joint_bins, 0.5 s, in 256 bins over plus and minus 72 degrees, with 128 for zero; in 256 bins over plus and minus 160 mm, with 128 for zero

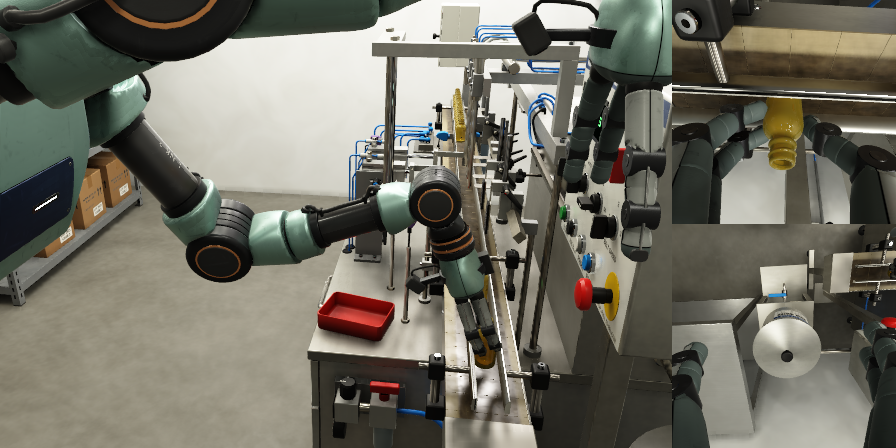R joints 105 -23 5 6 -109 -66, 634 10 593, 0 0 -100, 0 100 0, 126, tips 0 -75 146, 12 74 147, -12 74 147. L joints 20 19 91 19 -88 -90, 599 350 240, 37 -1 -93, 1 100 0, 25, tips 0 22 146, 12 -22 147, -12 -19 146. Torso joints 830. Camera 498 -450 759, -14 91 -40, 99 15 0

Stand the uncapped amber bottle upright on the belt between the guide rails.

128 128 128 128 128 128 255 128 128 128 128 128 128 128 128 128 128 128 128 128 128 128 21 128 133 129 128 123 130 128 125 129 128
